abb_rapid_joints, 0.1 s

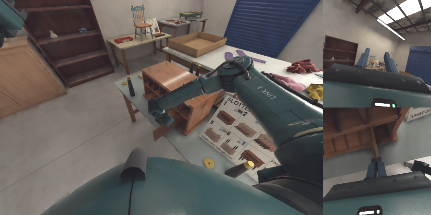R joints 88 13 -124 90 71 -77 147, 467 -125 120, 20 -38 -90, -88 -47 0, 5. L joints 72 68 -53 129 -11 -50 86, 521 260 667, 89 -9 46, -10 -100 0, 42. Torso joints 382. Base. Head -11 47. Camera 107 -14 649, 67 -13 -73, -18 -98 0
T_ROB_R: MoveAbsJ [88.2,13.5,-123.6,90.5,71.0,-76.7,147.3], vmax, fine, tool0;
T_ROB_R: g_MoveTo 5.2;
T_ROB_L: MoveAbsJ [71.6,68.1,-52.6,128.6,-11.5,-49.7,85.7], vmax, fine, tool0;
T_ROB_L: g_MoveTo 41.9;
Set_torso [381.7];
Set_base [0.0,0.0,0.0];
Set_head [-10.6,47.2];

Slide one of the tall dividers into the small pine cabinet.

T_ROB_R: MoveAbsJ [89.1,16.2,-124.6,89.9,71.4,-75.0,144.0], vmax, fine, tool0;
T_ROB_R: g_MoveTo 0.2;
T_ROB_L: MoveAbsJ [72.2,67.8,-52.6,128.4,-10.8,-49.7,85.2], vmax, fine, tool0;
Set_torso [378.9];
Set_base [-0.1,0.1,0.0];
